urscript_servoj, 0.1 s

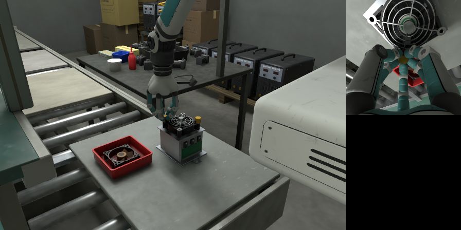R joints 9 64 76 0 40 -94, 678 -100 142, 0 0 -100, 9 100 0, 15, tips 0 -16 146, 16 -5 146, 9 12 147, -8 13 146, -15 -5 147. Torso joints 855. Base. Camera 28 452 566, 66 -60 -44, -68 -73 -1
servoj([0.1617, 1.1214, 1.3215, 0.0014, 0.6994, -1.6483])
rq_move(230)
set_thumb([0.000, -0.016, 0.146])
set_index([0.016, -0.005, 0.146])
set_middle([0.009, 0.012, 0.147])
set_ring([-0.008, 0.013, 0.146])
set_little([-0.015, -0.005, 0.147])
set_torso([0.855])
set_base([0.000, 0.000, 0.0000])

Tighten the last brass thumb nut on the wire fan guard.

servoj([0.1603, 1.1191, 1.3234, -0.0035, 0.6992, -1.1884])
rq_move(254)
set_thumb([0.000, -0.009, 0.142])
set_index([0.004, -0.001, 0.140])
set_middle([0.001, 0.002, 0.140])
set_ring([-0.003, 0.003, 0.140])
set_little([-0.003, -0.001, 0.140])
set_base([0.000, 0.000, -0.0001])
